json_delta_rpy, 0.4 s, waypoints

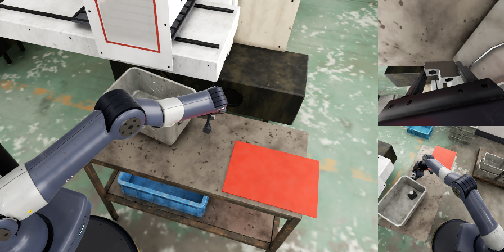R 391 643 83, -22 46 -86, -90 -44 -1, 75. Camera 559 -89 943, -19 59 -78, 95 30 -1

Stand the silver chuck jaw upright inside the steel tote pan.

{"arm": {"position": {"x": -10.6, "y": -1.1, "z": 94.6}, "rotation": {"roll": -0.2, "pitch": 0.1, "yaw": 0.2}, "grip": 0.59}}
